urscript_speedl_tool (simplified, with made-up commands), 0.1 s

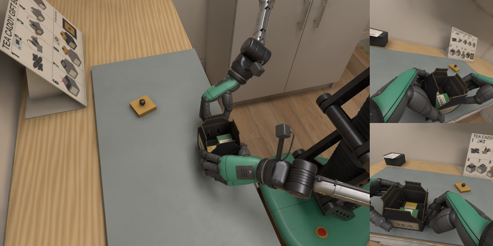R 76 680 549, 2 87 -50, -100 0 -4, 10, tips 11 32 125, 21 57 125, 4 58 126, -12 59 122, -27 60 110. L 85 668 455, -19 57 80, 97 0 24, 91, tips 14 8 124, 21 -99 125, 5 -97 126, -12 -98 122, -28 -93 108. Base. Camera 742, -1 77 63, 100 2 0

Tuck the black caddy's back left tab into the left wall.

right: speedl(in_tool([0.004, 0.016, 0.005, -0.09, 0.00, 0.14]), a=5)
right: rq_move(233)
right: set_thumb([0.014, 0.005, 0.003])
right: set_index([0.000, 0.000, 0.000])
right: set_middle([0.000, 0.000, 0.000])
right: set_ring([0.000, 0.000, 0.000])
right: set_little([0.000, 0.000, 0.000])
left: speedl(in_tool([0.000, 0.000, 0.000, 0.00, 0.00, 0.00]), a=5)
left: rq_move(52)
left: set_thumb([0.000, 0.000, 0.000])
left: set_index([0.000, 0.000, 0.000])
left: set_middle([0.000, 0.000, 0.000])
left: set_ring([0.000, 0.000, 0.000])
left: set_little([0.000, 0.000, 0.000])
set_base([0.000, 0.000, 0.00])
